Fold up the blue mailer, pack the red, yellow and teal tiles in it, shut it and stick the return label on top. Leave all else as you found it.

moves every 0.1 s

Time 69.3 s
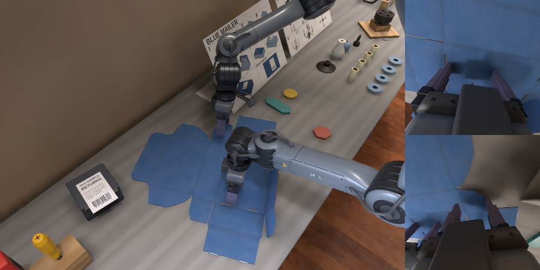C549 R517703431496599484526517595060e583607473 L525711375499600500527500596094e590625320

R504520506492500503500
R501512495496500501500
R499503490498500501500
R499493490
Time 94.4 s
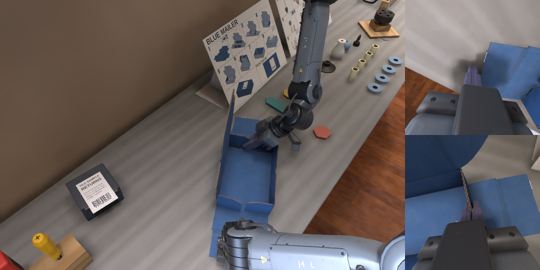C549 R537707414440579515523500597006e579590457 L520711314501600503520497598000e566592276

L502501509
L501500508
L501495507
L501490504
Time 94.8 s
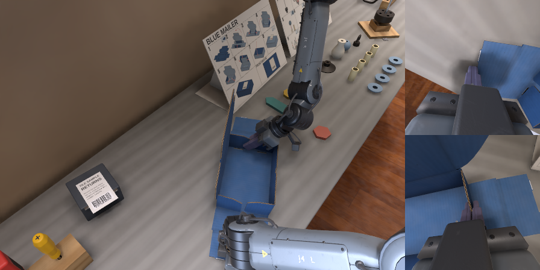C549 R537707414440579515523500597006e579590457 L521711316501600503520497598000e566592276

L501486506
L502484511
R499506503502501502500 L503482516
L505481521e501498496
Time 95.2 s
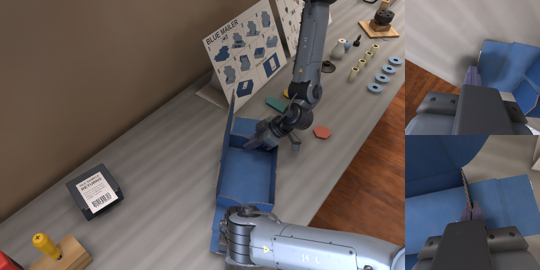C549 R537707414440579514523500597006e579590457 L521704318500600501519499598000e568591274

L505483523
L505487521503500499500
L502496506506500499500
L498505488509500498500
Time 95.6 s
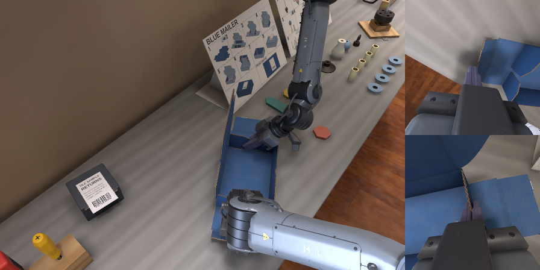C549 R537707414440579514523500597006e579590457 L522697323501600504519496598000e568590272

L496513476510500498500
L496517476510500499500
L497521485506500499500
L499522497503500500500
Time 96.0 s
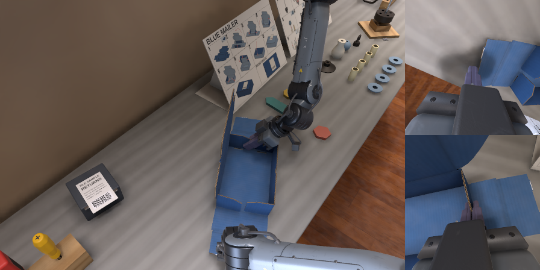C549 R537707414440579514523500597006e579590457 L520705314504599517519483597000e567589270

L500513510505500502500
L502501514508500504500
L500490516511501504500
L501485520514501504500
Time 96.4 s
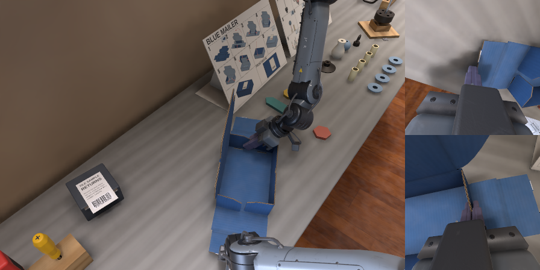C549 R537707414440579514523500597006e579590457 L520706318499596527520474594000e569590271

L503485525516502504500
L506488527516502503500
L505493524512502502500
L503498518508502500500
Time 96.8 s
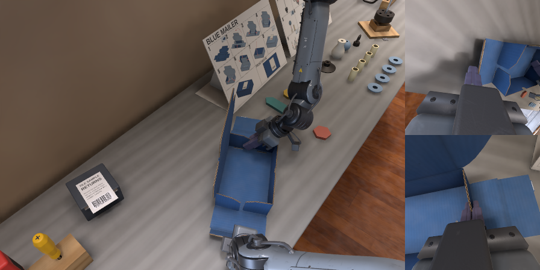C549 R537707414440579514523500597006e579590457 L521701328495589546524456587000e573589268

L502507512505501499500
L502515508
L502518507
L503518509
